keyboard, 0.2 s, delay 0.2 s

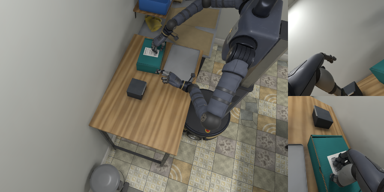R 100 1118 974, 4 100 2, -90 5 -44, 25, tips 15 28 124, 21 69 126, 4 68 126, -12 66 122, -27 68 109. L 101 1036 677, -80 50 34, 46 87 -19, 96, tips 15 12 123, 24 -106 124, 6 -106 125, -10 -40 66, -21 -39 60. Base. Camera 1217, -1 89 46, 100 1 0

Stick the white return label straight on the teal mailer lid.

R> d2 r16 z71 thumb 0 -13 -1 index 0 6 0 middle -1 10 1 ring 0 17 0 little 0 17 -7
